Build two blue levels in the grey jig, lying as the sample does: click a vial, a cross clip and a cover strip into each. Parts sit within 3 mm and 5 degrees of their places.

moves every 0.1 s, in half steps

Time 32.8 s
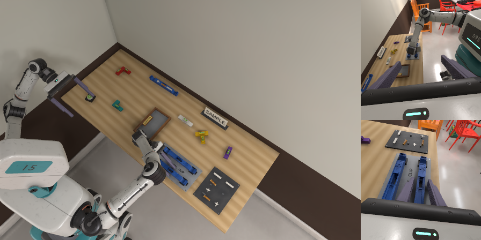C561 R473853365560563451437500423042e459775338 L370769419570551450443498418128e277786422

R500472500
R512458497500492500509
R531452495500480504500
R545462491499472506500
R553482488499468506500
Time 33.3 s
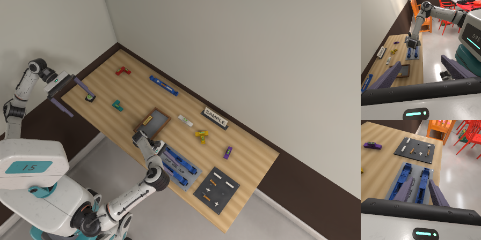C561 R479844364565564459448498415051e463767330 L370769419570551450443498418128e277786422

R554498489499466506500
R553502488499466506500
R552500490501466507500
R552500490501466507500
R552500490500466504500e528508416
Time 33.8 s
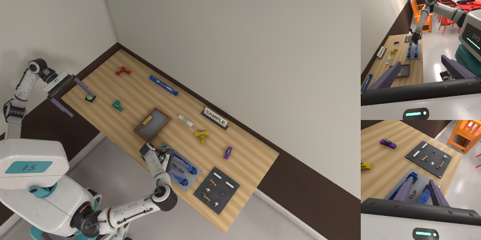C561 R495843360570569484482496402051e472764310 L370769419570551450443498418128e277786422

R550500489500466504500e527524409
R550502489499466506500e522532404
R549502491499466506500e516534399
R549500491501464507500e507540403
R547500490501464507500e500542404
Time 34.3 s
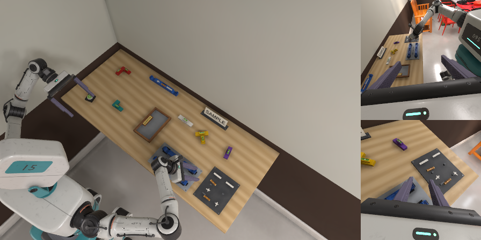C561 R509844358567574508516496401051e477773284 L370769419570551450443498418128e277786422

R548500488499466506500e494540412
R548500488499466506500
R548500488500466504500
R546500487500464504500
R546500487499464506500
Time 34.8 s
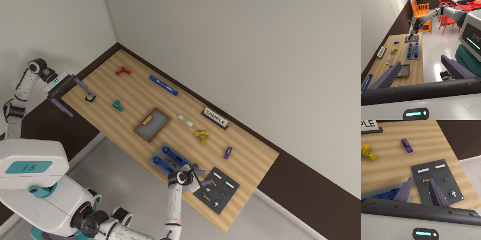C561 R522844354556578528547497412051e473782263 L370769419570551450443498418128e277786422

R546500487499466506500
R543508490500468504500
R536518491500472504500
R523524494501482503500
R511528496500492500500
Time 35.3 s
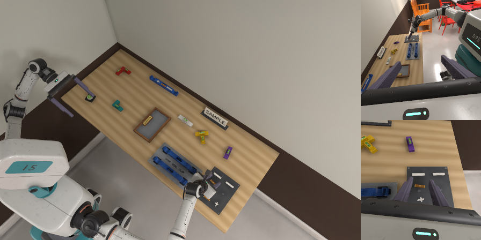C561 R532848352545580540567500426051e471786256 L370769419570551450443498418128e277786422

R503522499500498500500
R500510500
hold
hold
R498508499500498500500
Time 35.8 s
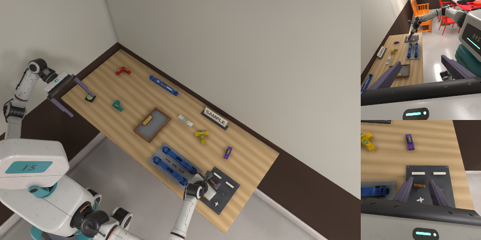C561 R532850351545580541567500426051e471786256 L370769419570551450443498418128e277786422

R497514501
R499516502500498500500
R499514502
R498510499
R500504500500500500484
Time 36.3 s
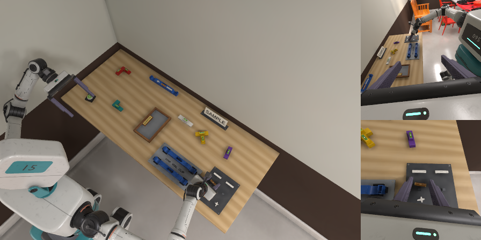C561 R531854352544580541568500427051e471786257 L370769419570551450443498418128e277786422

R500502500
R500502500
R500502500
hold
hold
R500502500500500500497
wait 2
R500486500
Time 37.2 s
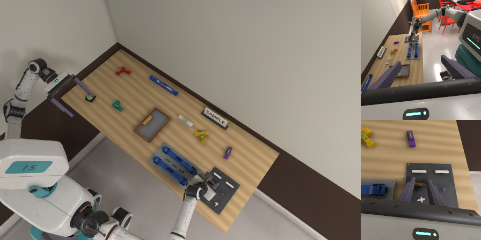C561 R531854352544580541568500427037e471786257 L370769419570551450443498418128e277786422

R495468502
R471452510500498500500
R446452516500496500500
R425468521500494500500
R414488525500494500500
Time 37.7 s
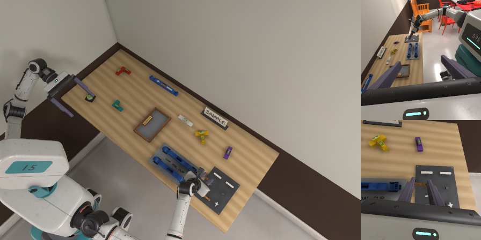C561 R520844355543580543570500429037e470787254 L370769419570551450443498418128e277786422

R409500527499494502500
R407502526499494502500
R407502526500494500500
R407500526500492500500
R406500528499492502500
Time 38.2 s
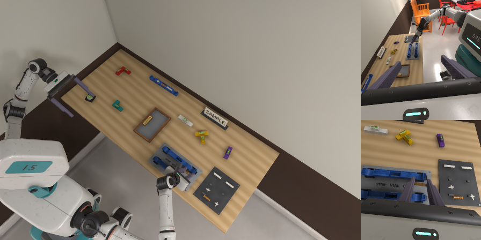C561 R495843362541580545574500433037e471785257 L370769419570551450443498418128e277786422

R409502527499494502500
R417502524500494500500
R429502519500494500500
R451502514e508484529
R471504508
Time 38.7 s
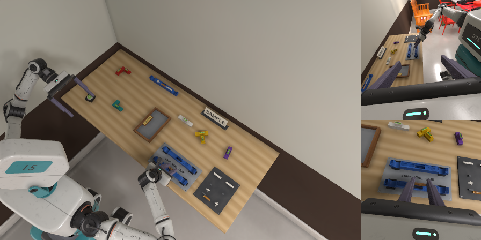C561 R474844368539580546577499437037e475782266 L370769419570551450443498418128e277786422

R489504504
R496504500499498502500
hold
hold
R502508501
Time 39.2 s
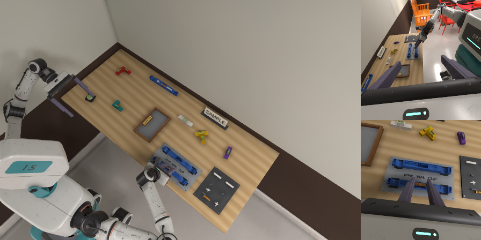C561 R472844368538580547578500437037e475781267 L370769419570551450443498418128e277786422

R503516499502500501500
R501518498
R501514498
R500510500
R500504500500500500505
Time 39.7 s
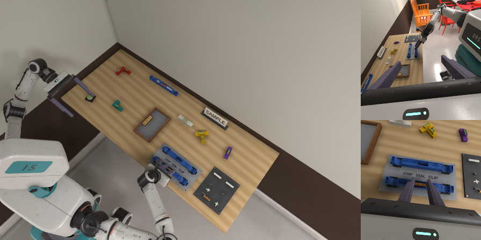C561 R473848368537580547578500437037e475782267 L370769419570551450443498418128e277786422

R500502500
hold
hold
hold
hold
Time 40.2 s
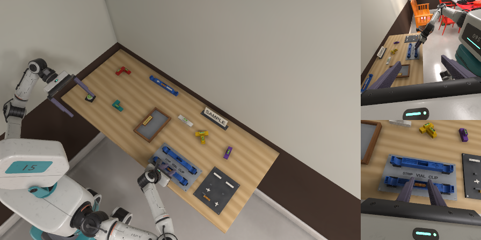C561 R473849368537580547578500437042e475782267 L370769419570551450443498418128e277786422

R499496502500488500500
R498492504501476498471
R500492504501482498500
hold
hold
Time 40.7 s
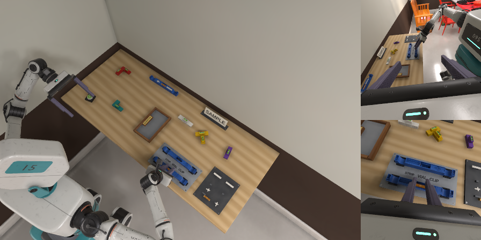C561 R473847369532579551585500447017e474783263 L370769419570551450443498418128e277786422

hold
hold
R499502497
R499508497
R499516497
R499520497
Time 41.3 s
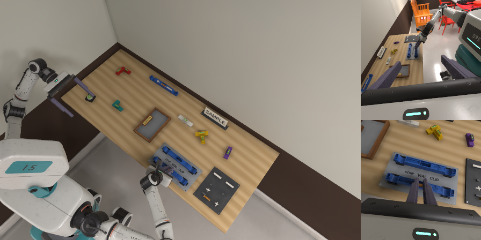C561 R473849368533579552585500447013e473784263 L370769419570551450443498418128e277786422

R498524495
R498536490
R499544488496500505500
R499544488493500505500
R499544488
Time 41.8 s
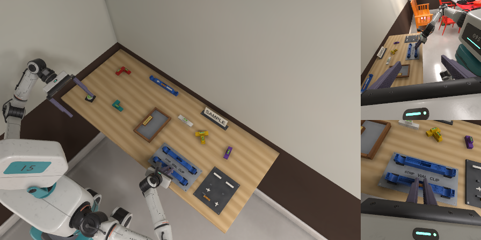C561 R472849368534577554585500448014e473784261 L369769419571551450443499418128e277786422

hold
hold
R501526494
R504506495492502507538 L505500503
R520482486496502505500
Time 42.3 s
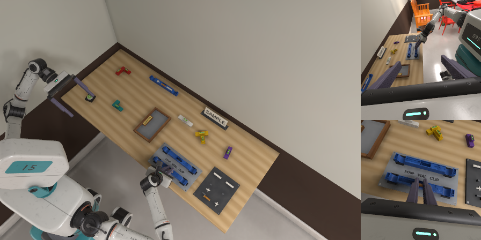C561 R473849368532579552585500447013e473785262 L370769419570551450443498418128e277786422

R544462470501504498500
R565466454504506495500
R577488442507506495500
R584498437510506494500e444542415
R585500435510506494500e442544427
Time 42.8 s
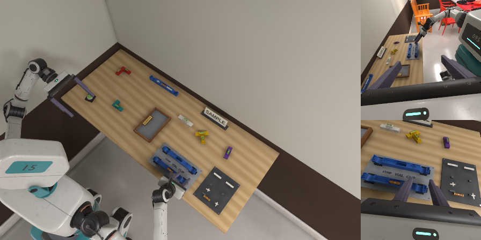C561 R491844355538575555582500443052e463792243 L370769419570551450443498418128e277786422

R585500435510506494500
R585500435508506493500
R585500435508506493500
R583500436508506493500e465516472
R571510446508506493500
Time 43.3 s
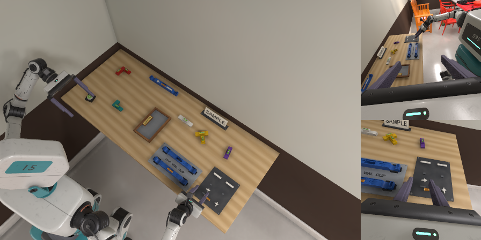C561 R516844335546566559579500439052e450798230 L370769419570551450443498418128e277786422

R555520460505506494500
R531528477
R512528490
R502518496
hold
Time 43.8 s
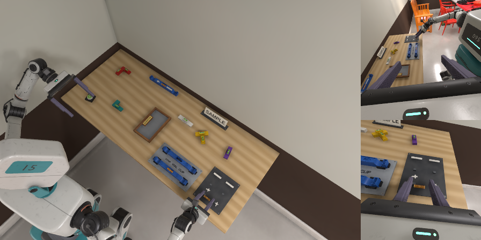C561 R522850331548565559578500437052e448798229 L370769419570551450443498418128e277786422

R499500502502500501500
hold
R500500500500500500500
hold
R498506499
R497514501
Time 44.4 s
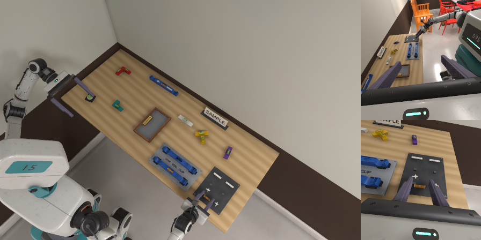C561 R522850331548564560578500437052e448798228 L370769419570551450443498418128e277786422

R499516502
R500512500
R500508500
R500506500498500499484
R500504500
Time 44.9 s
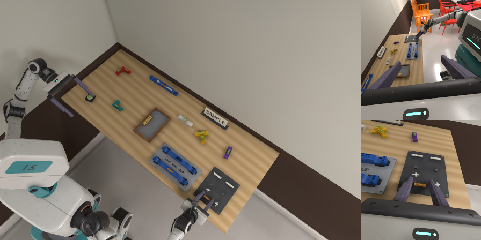C561 R522853331548564559578499437052e448798229 L370769419570551450443498418128e277786422

hold
R500502500
R500502500502500501497e496506498
Re496506498
R500502500500500500500
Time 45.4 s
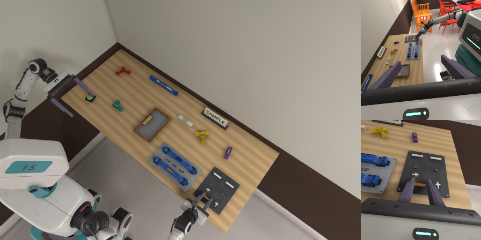C561 R522853331548564560578500437037e448799229 L370769419570551450443498418128e277786422

hold
hold
R499484502
R495466506
R480454528
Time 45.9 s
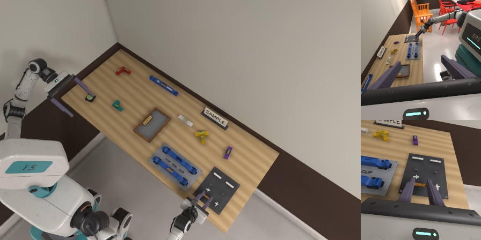C561 R521848332548564559578500437037e448799229 L370769419570551450443498418128e277786422

R465454550
R455470569e532500527
R448490579
R444498582
R443500581
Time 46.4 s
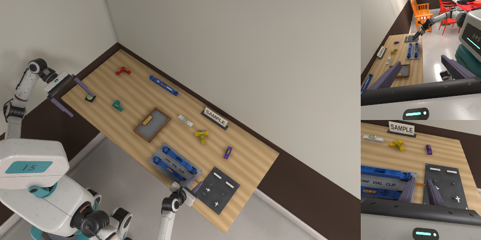C561 R507843352549564559578499437037e458796237 L370769419570551450443498418128e277786422

R443500581
R443500581
R443500581
R444502579
R448502575
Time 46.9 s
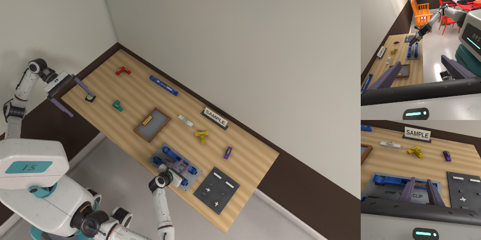C561 R491843375549564559578499437037e472784260 L370769419570551450443498418128e277786422

R455500565e527480587
R467502544e515492556
R481506524e507494537
R495500511
hold
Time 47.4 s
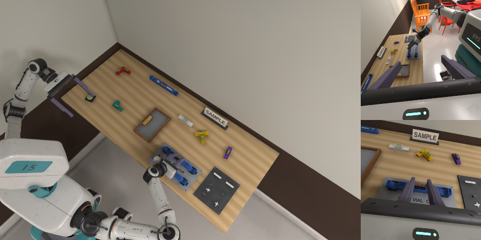C561 R485844384549564559578500437037e477781275 L370769419570551450443498418128e277786422

hold
hold
hold
R498510499
R498518499
R501520498
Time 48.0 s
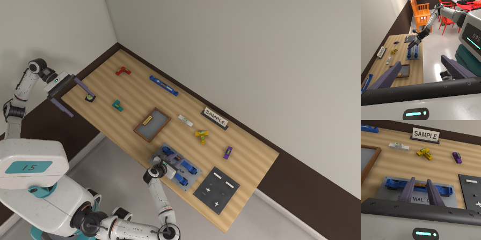C561 R485846383548564560578500437037e477781275 L370769419570551450443498418128e277786422

R501516498
R498512499
R499506502499498502505
hold
R500500500500500500500
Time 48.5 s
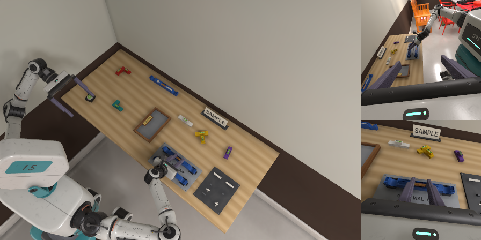C561 R485848383547565560578500438037e477782275 L370769419570551450443498418128e277786422

hold
hold
hold
R500496500500486500500
R500492500500474500471
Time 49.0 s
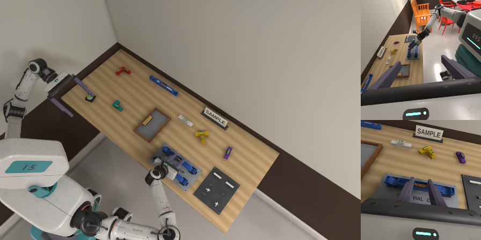C561 R485848383543565563582500443042e476782273 L370769419570551450443498418128e277786422

R500492500500482500500
hold
hold
hold
hold
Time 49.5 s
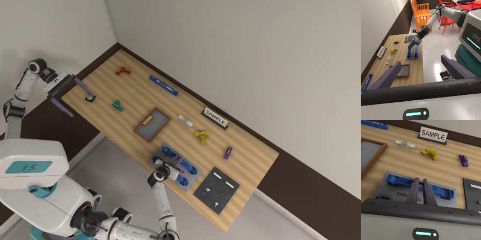C561 R485847383540565565585500448013e475783270 L370769419570551450443498418128e277786422

hold
R501508498
R501516498
R500522496
R499526493
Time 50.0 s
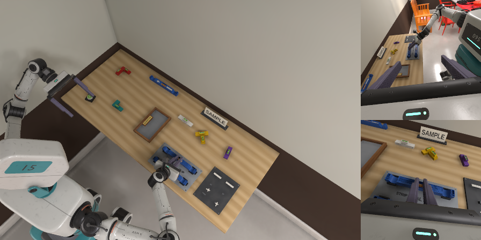C561 R485849383541563566585500448013e475783270 L370769419570551450443499418128e277786422

R498536490499500502500
R499544488
R499546488
hold
hold
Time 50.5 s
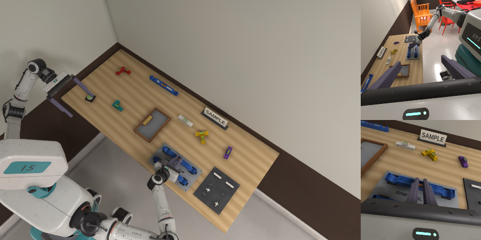C561 R485849383542560568586499448013e475784268 L369769419570551450443499418128e277786422

R501528494
R502508496489500508500
R509484491488494505500
R518462482488488501524
R527468471487478498500
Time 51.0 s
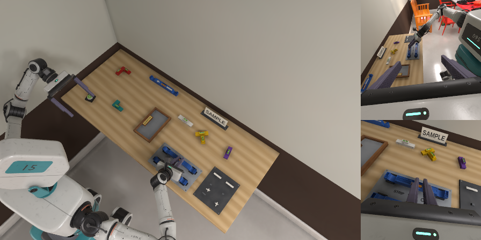C561 R487844380536566566589497454013e474784265 L370769419570551450443498418128e277786422

R528488465486470497500
R531500459486468497500
R532502458486468497500
R532502458487468496500
R532504458485466495500
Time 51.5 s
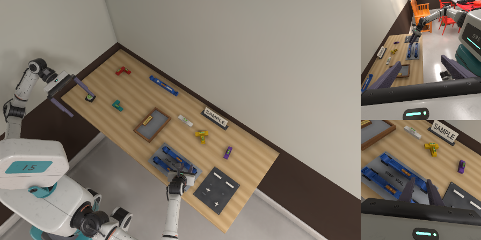C561 R496844369518575564598490484037e469787252 L370769419570551450443498418128e277786422

R532502458484466497500
R530502457484468497500
R530502457485468495500
R532502458485468495500
R532502458486468497500
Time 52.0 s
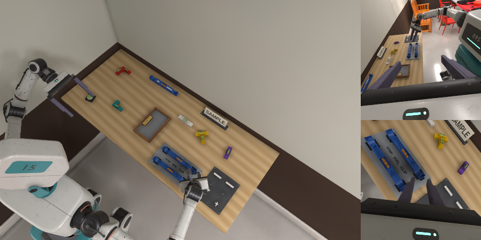C561 R504844358504582557598487513037e469787252 L370769419570551450443498418128e277786422

R533502456484466497500
R534504454485468495500
R533502456485468495500
R534502454484468497500
R534502454484468497500
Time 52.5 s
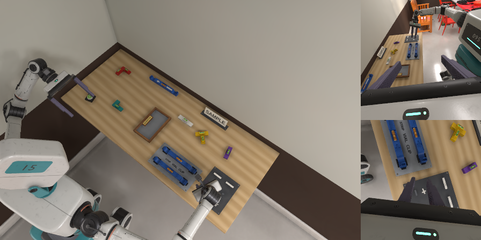C561 R514844344489590542587488547037e472784258 L370769419570551450443498418128e277786422

R535502455485468495500
R536502453485468495500
R536502453485468495500
R536502453485468495500e510480543
R536502453484468497500
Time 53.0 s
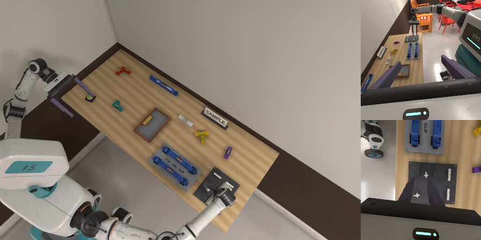C561 R524845331482595525568494573037e475780269 L370769419570551450443498418128e277786422

R535500455484470497500
R531512459487474496500
R525520468490478497500
R516526481495486497500
R507526495496494498500
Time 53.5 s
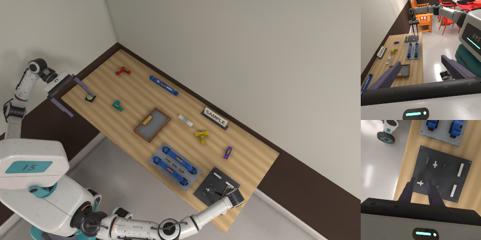C561 R531849322480597512552500585037e477779280 L370769419570551450443498418128e277786422

R502516496
hold
hold
hold
R501508503
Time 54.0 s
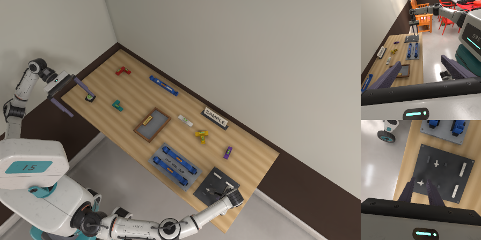C561 R531850322481597512552500585037e477780280 L370769419570551450443498418128e277786422

R501514503
R499516502
R499512502501498498500
R500508500
R500506500500500500484
